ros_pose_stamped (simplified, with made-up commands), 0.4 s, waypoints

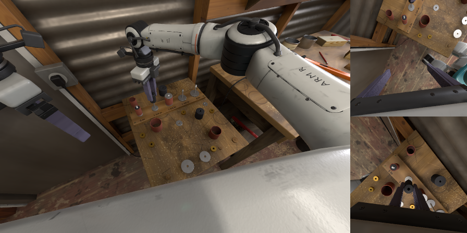R 564 9 869, 0 0 -100, 82 -58 -1, 29. L 370 250 989, 0 0 -100, -64 -77 0, 128. Base. Head -12 55. Camera 141 -15 1276, 56 -12 -82, -21 -98 0
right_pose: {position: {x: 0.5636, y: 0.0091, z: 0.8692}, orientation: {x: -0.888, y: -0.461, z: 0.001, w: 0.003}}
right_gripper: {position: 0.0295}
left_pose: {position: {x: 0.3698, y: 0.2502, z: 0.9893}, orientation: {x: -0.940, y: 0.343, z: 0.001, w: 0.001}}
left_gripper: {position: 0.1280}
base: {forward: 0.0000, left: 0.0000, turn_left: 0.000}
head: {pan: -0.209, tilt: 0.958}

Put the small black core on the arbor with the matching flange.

right_pose: {position: {x: 0.5635, y: 0.0091, z: 0.8335}, orientation: {x: -0.888, y: -0.460, z: 0.000, w: 0.003}}
right_gripper: {position: 0.0197}
left_pose: {position: {x: 0.3699, y: 0.2502, z: 0.9892}, orientation: {x: -0.940, y: 0.343, z: 0.001, w: 0.001}}
head: {pan: -0.211, tilt: 0.958}
